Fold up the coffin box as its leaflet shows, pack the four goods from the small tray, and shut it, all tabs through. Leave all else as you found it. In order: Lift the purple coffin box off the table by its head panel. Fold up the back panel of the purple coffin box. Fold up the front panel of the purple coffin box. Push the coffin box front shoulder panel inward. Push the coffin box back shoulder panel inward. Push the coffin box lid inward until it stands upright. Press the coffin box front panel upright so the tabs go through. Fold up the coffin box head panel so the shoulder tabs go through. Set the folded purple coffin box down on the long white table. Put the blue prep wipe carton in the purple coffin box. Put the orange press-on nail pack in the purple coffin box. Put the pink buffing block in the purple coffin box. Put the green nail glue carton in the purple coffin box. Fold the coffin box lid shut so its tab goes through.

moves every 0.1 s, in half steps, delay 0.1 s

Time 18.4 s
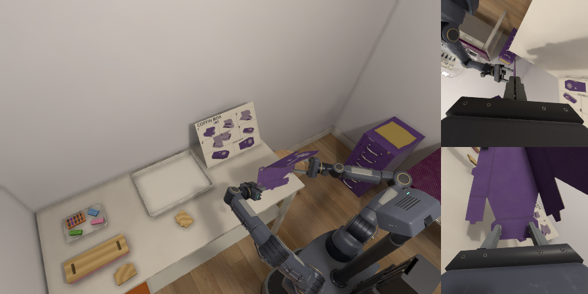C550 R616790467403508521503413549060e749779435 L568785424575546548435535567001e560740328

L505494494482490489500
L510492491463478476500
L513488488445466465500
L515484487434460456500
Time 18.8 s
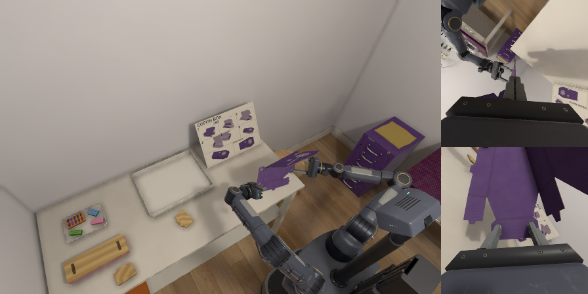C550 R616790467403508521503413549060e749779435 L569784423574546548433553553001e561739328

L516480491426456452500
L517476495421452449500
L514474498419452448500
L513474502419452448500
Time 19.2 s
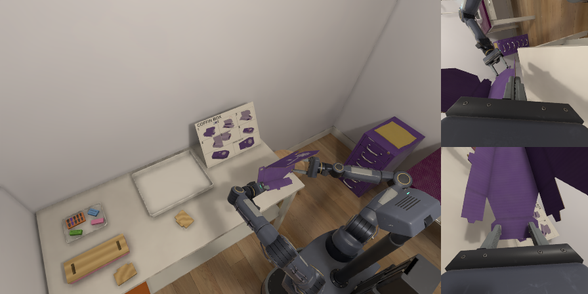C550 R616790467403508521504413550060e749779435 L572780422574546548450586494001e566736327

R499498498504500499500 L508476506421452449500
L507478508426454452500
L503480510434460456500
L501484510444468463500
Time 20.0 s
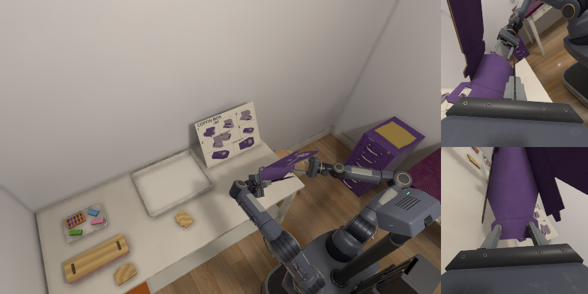C550 R616790467403508521504413549060e749779435 L574774426574546548516558420001e569734330

L501502491523514514500
L502508485547530529500
L499514484565540541500
L497518484573546546500
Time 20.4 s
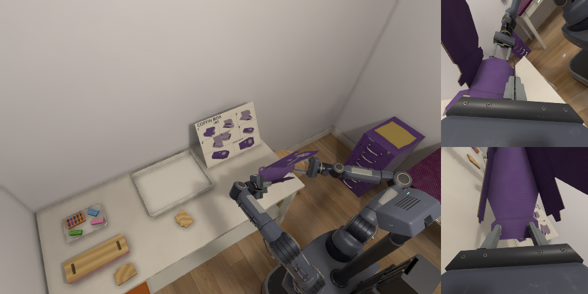C550 R616790467403508521504413549060e749779435 L574775424574546548497575433001e569734329

L496520487577548547500
L495518489570544543529
L496512493544528528500
hold
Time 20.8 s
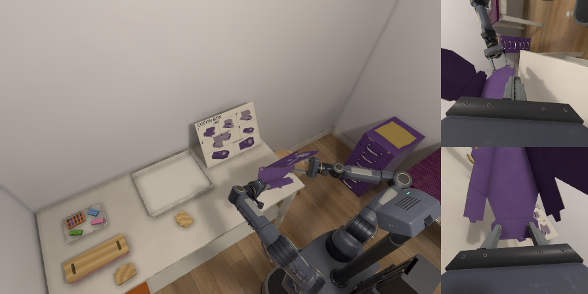C550 R616790467403508521504413549060e749779435 L573779422574546549456588484001e567735327

hold
hold
R500498500500500500500 L499500498
hold
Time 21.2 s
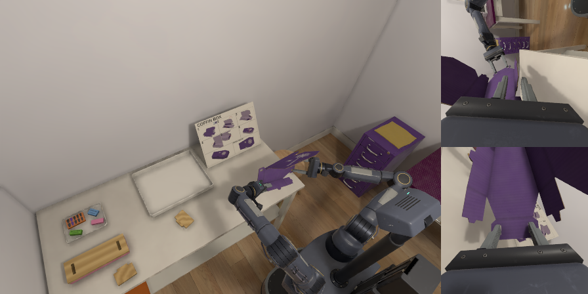C550 R616790467403508521503412548060e749779435 L573779422575546548454588488030e566735327

hold
R501498497
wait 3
L471480475503500503500
L447464456504500501500
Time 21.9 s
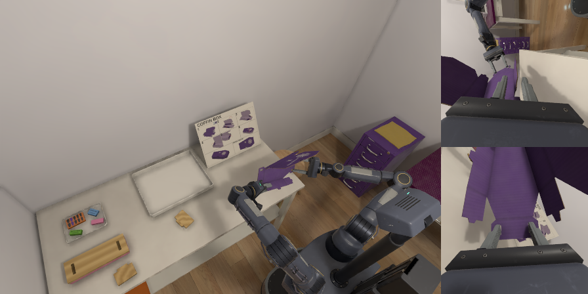C550 R616790467403508521503413548060e749779435 L573780422575546548454588487030e566736327

L447462456486494481500
L465470469463486455500
L479476479446480435500
L483480484439478425500e479516521
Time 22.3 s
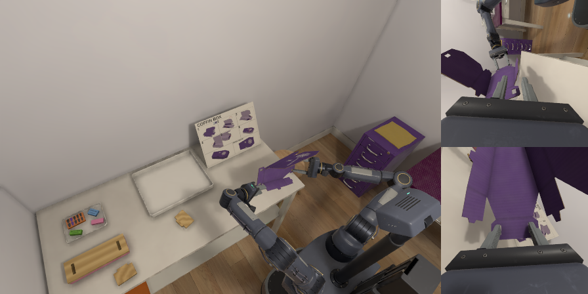C550 R616790467403508521503413548060e749779435 L563773414578541547467591476030e565736325

L484480488438478423500e484514517
L485478492438478423500e486512509
L484480495436476423500
L481482500436476423500
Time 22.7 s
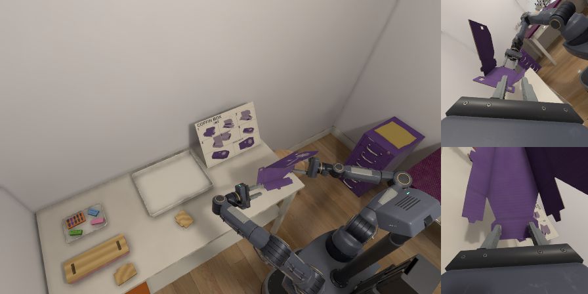C550 R616790467403508521503413548060e749779435 L560769412586516549522575437030e561739328

L481486508436476423500
L483490518437478425500
L489492524437478425500
L496494528440478427500
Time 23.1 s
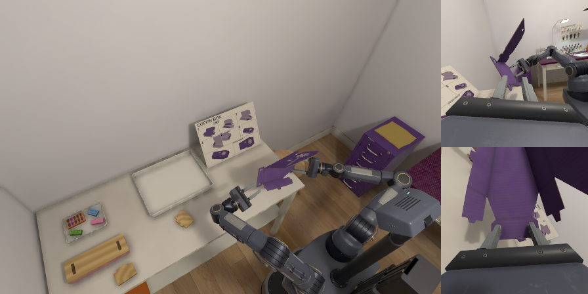C550 R616790467403508521503413548060e749779435 L556766414579495561561518422030e560740327

L517494541457484448500
L534492554476490470500
L539492551
L532494536497498497470
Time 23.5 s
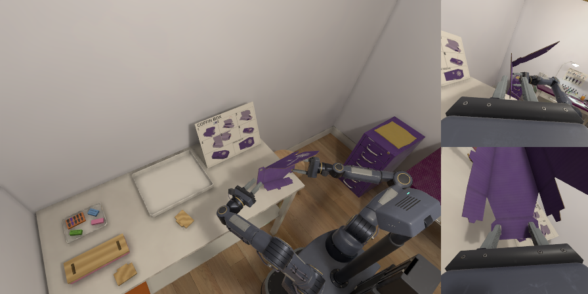C550 R616790467403508521503413548060e749779435 L558765423568487572566468432030e563737326

L520496519
L510496505
L502498499
hold
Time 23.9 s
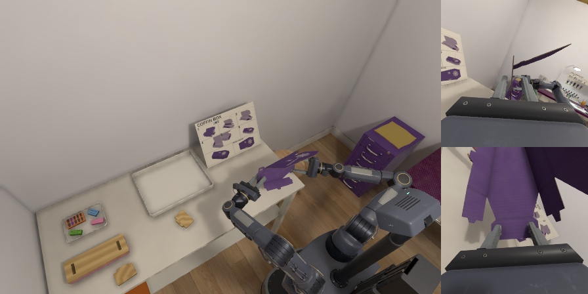C550 R616790467403508521503413548060e749779435 L563764428567487573566466433028e564737328

hold
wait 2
R501498497498500501500
hold
L501498497
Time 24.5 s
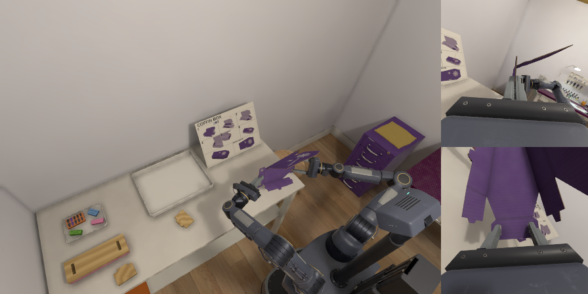C550 R616790467403508521503413549060e749779435 L563764428567487573566466433001e564737328

hold
R500500500500500500510
R499500498500500500507
hold
R501498497
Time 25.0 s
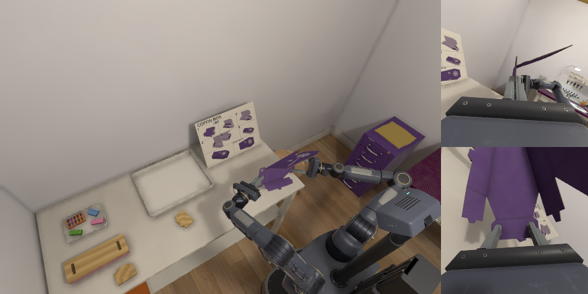C550 R616790467403508521503413549061e749779435 L563764428567487573566466433001e564737328

hold
hold
R505498494
R525492480
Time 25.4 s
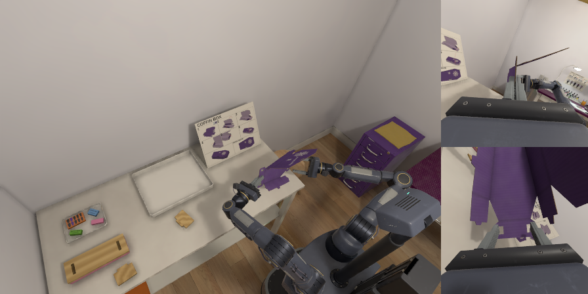C550 R616790467403508521503413549067e749779435 L563764428567487573566466433001e564737328

R543486462498500501500 L497498497497500499500
R531498451486504496500 L478500496486504490500
R502518447472510492460 L451502496471508480500
R475532453464512486460 L429508499459508471500
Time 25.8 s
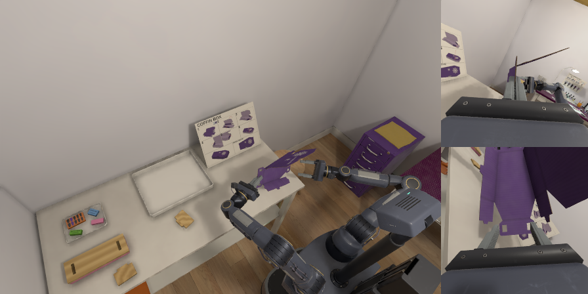C550 R622789459403512523503416554067e754775426 L560764428568489573563459435001e563737328

R464538459458514486460 L418510500451508465500
R459538462455514485500 L414514499451506463500
R457536463458514486460 L415518501451504463500
R457534463458514486460 L415522501453500462500
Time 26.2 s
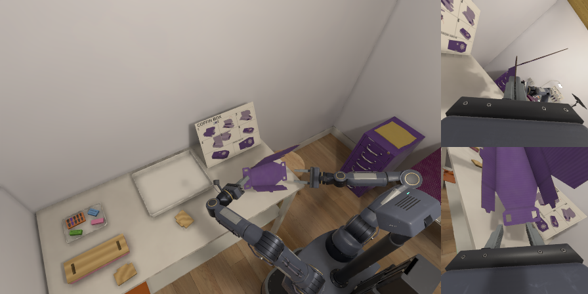C550 R614797451408529526501436577042e744759424 L543767428570497571546426451001e557743334

R455534464457514484465 L415526503451496465500
R456530467460514485500 L419528502455494470500
R459526471462512487500 L425530502458494473500
R470520476470510491500 L444526501467494481500
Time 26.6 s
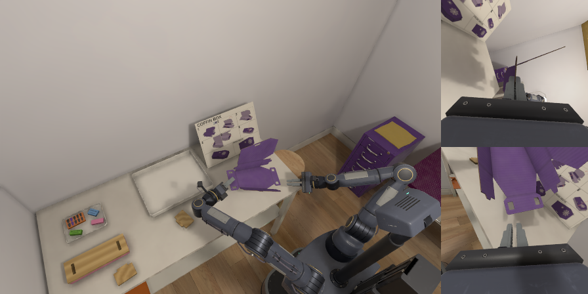C550 R605804444414546524505461592001e727743422 L525773429568505573527405481001e549753341

R480510483481506493500 L466520500480496489500
R490506488490504495500 L485514500490496495500
R491506490491502497500 L489516499492498496500
R491508490491502497500 L489516499494498495500
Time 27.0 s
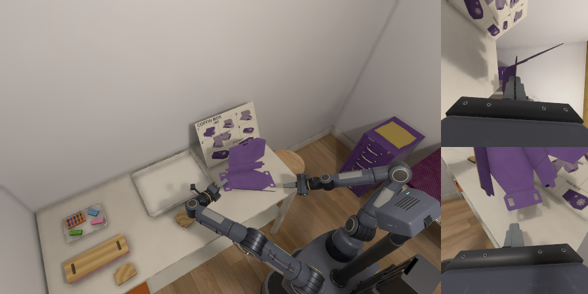C550 R601807441418553521507473596000e715735417 L518777429567510574519402496001e545760344

R491506492491502497500 L487516500492498496500
R491506490491502497500 L487514500493498498500
R491508490491504497500e466484479 L487514498493498498500
R491508492491504497500e465482475 L487516500492498496500
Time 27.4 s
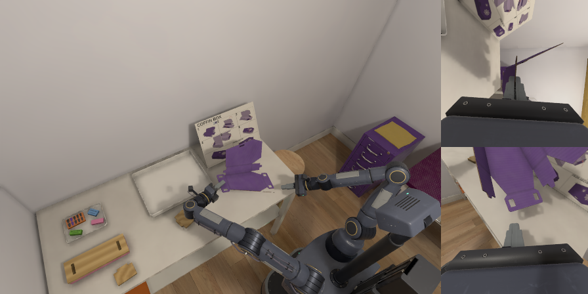C550 R598809439419556518508480598000e710732414 L515781429566512574517401501001e543763346

R489504491491504497500e465484475 L491520497
R486508488486506496500 L495530497497500499500
R483512484483506493500 L497536499
R481512487481506493500 L497536499
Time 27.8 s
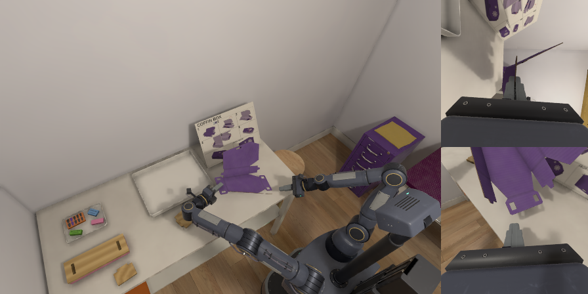C550 R595810437421560516512489599000e703729409 L513786429566514574515401505001e542766346

R481510485481506493500 L499536496
R475516480476508491500 L494540495496500514500
R467518475471510488500e441494491 L491540497491500532500
R475514480476508491500e455498497 L488540495485500546500
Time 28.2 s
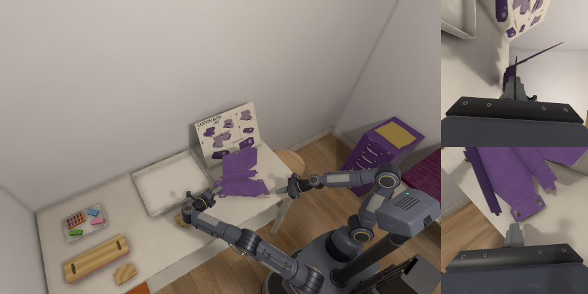C550 R590813434426567510516503599000e693727406 L512795429565519574521403507001e541769347

R491506490 L488540495482500556500
R501500497498502501500 L490540495481500560500
R502498499 L492540496481500560500e546446515
L497538497483500553500
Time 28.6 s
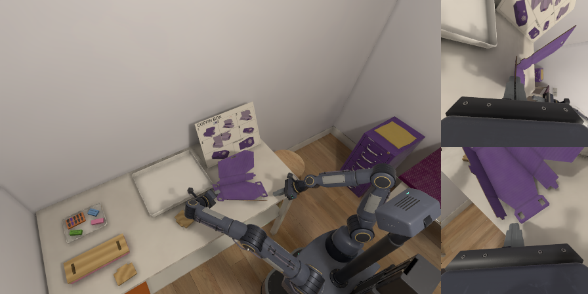C550 R587815432428569507520511598000e688726405 L509804428551551569557420518001e546762349

L499532498486500544500
L499518498491500526500
L499506498
L500500500499500503500
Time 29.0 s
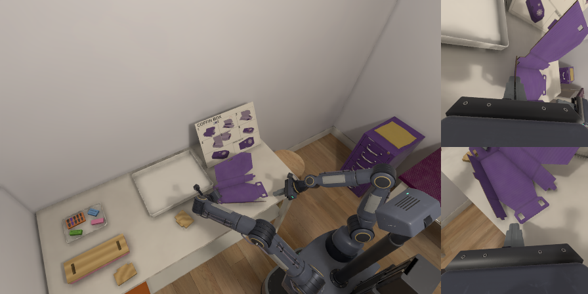C550 R587815432428569507520511598000e688726405 L508809427535568564575438524001e553753351

L502498499
hold
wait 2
R503498501 L504498501
hold
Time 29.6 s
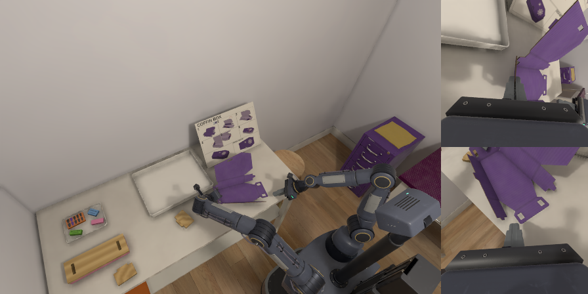C550 R587815432428569507520510598000e688726405 L508809427535568564575439524001e554753351

hold
hold
R494504468496514501500
R484510440494526500500
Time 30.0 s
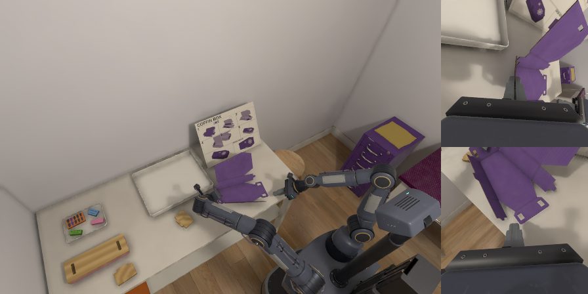C550 R587815432428569507520510598000e688726405 L509809428535568564575439524001e554753351

R470516423494532500500
R459520429494534500500
R453524456496526501500
R446526489
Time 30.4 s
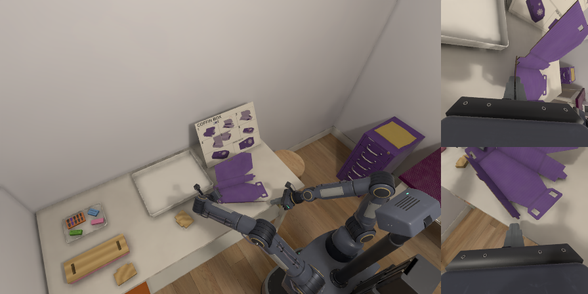C550 R582818419431570518540515591000e678724390 L509809428535568564575439524001e554753351

R459512523500502500500
R480484542
R489466552
R485464559
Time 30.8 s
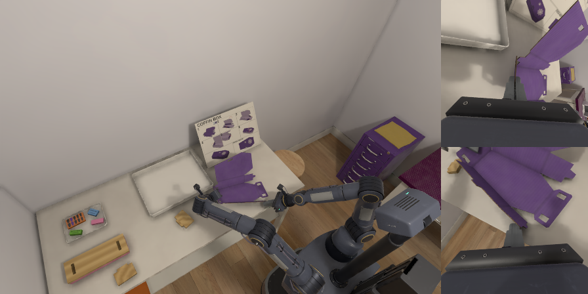C550 R573820422432570522544515588000e668726388 L508810428535568564575439524001e554753351

R479472553
R476476539
R482482522
hold
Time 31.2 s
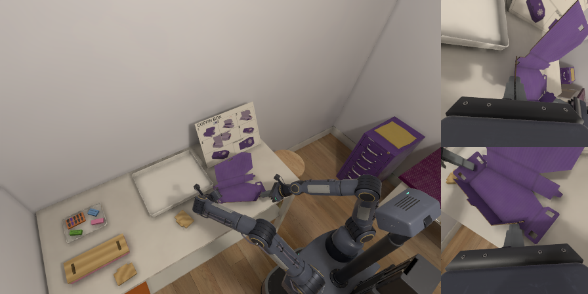C550 R569814432432570521544516589000e665727390 L509810428535568564575439524001e554753351

R522508485
R555526462503496501500
R561524479504482499500
R544506528506468498500
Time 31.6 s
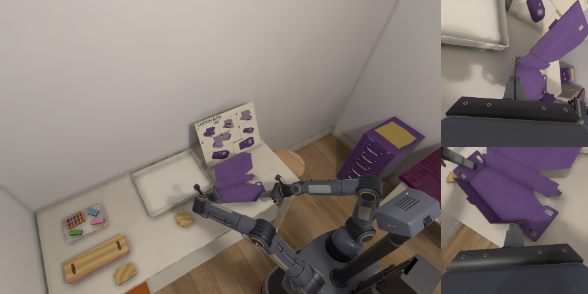C550 R573816429432570521543515589000e669726391 L508810428535568564575439524001e554753351

R532492561506460500500e547514592
R521488581509452501500e529522585
R511492597510446499500e501530584
R495500619512446498500e467544590
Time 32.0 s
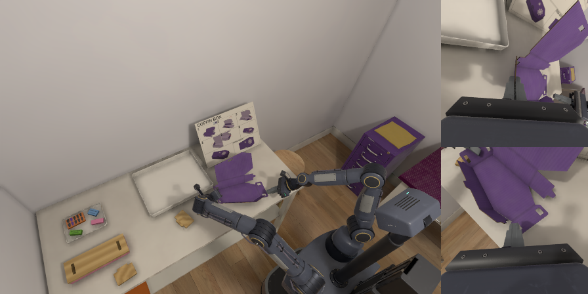C550 R579816439428570506518510598000e678728408 L509809428535568564575439524001e554753351

R475508623510448499500
R457516612508454500500
R448520604508456500500
R438520576509466501500
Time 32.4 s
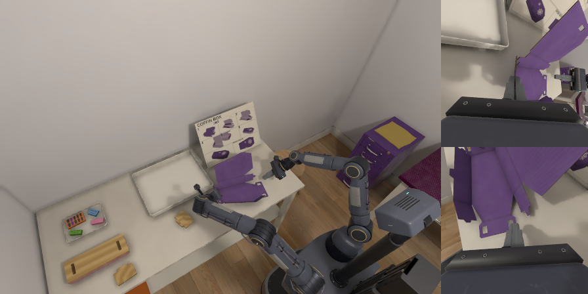C550 R575818463431571485481503598000e668740427 L509810428535568564575439524001e554753351

R423522530504482501500
R433512487
R476494463
R512474457
